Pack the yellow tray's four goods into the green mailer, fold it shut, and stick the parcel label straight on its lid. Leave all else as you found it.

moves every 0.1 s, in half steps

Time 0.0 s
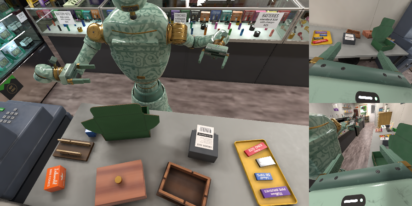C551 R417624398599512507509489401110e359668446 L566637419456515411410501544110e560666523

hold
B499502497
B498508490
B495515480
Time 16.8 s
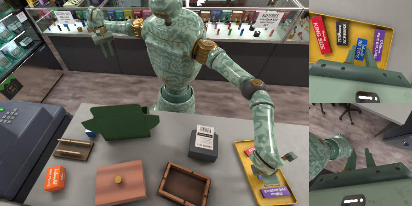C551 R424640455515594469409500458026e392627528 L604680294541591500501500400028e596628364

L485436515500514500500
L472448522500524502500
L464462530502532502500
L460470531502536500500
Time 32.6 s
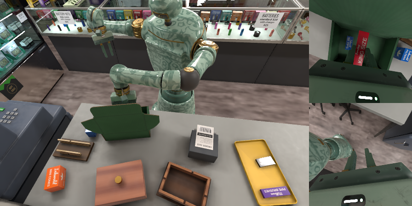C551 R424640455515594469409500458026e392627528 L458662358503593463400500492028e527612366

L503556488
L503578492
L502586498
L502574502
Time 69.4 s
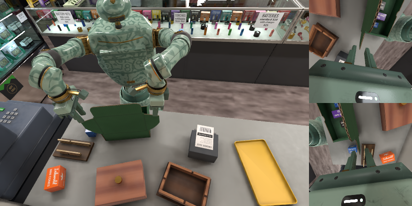C551 R419632338511599500508499400026e378601397 L494632344490599499492501600025e524597410

hold
R500498502
R500498504 L500498504
hold
hold
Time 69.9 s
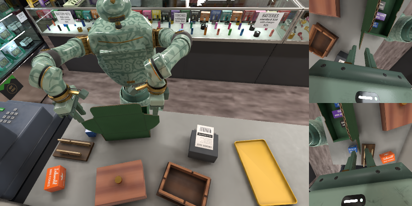C551 R419632339511599500508499400026e378601397 L494632345490599499492501600025e524597410

hold
R496510506 L500510504
R493526512500502500500 L500524506500502500500
R491538511 L500536506
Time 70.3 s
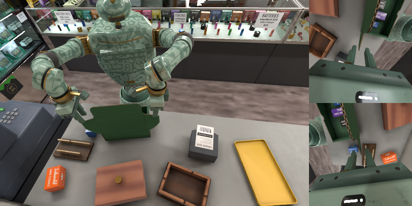C551 R418636340510599500507499400026e375603397 L494636345490600499493501600025e526598410

R493546510e468540492 L500542504
R498548506 L498544504502500502500
R498544502 L500542504
R500532502 L500534504
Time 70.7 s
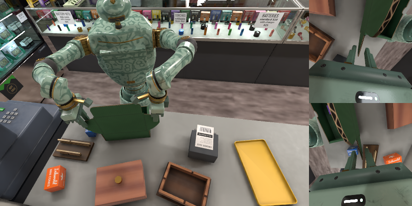C551 R417646341510599500507499400026e369611395 L494645346489599500493500600025e530603410

R500522502 L500522502
R500510502 L500510502
hold
hold
R500498502502500500474 L500498502500500500475
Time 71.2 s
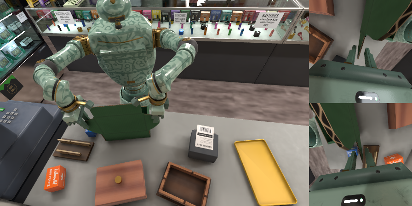C551 R417648341510599500507500400026e368613395 L494648346489599499493500600025e531605410

hold
hold
hold
hold
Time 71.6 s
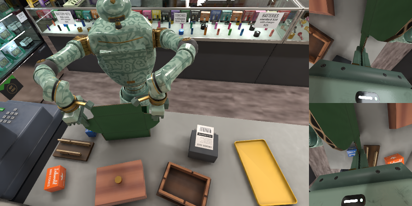C551 R417648341510599501507501400002e369613395 L494648346489599499493500600002e532605410

hold
R500500504498508500500 L500500504500494500500
R501500508498518500500 L499500508500484500500
R501500512498526500500 L497500512502474500500
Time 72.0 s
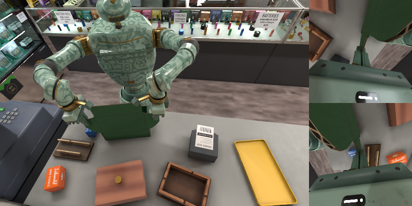C551 R417648342510599500498500400002e368613395 L494648347490599498485501599002e533605410

R503500514498532498500 L497500516502466500500
R505500514498538498500 L495500518502462500500
R505500514498538498500 L493500518502462500500
R507500515498538498500 L493500516504462500500
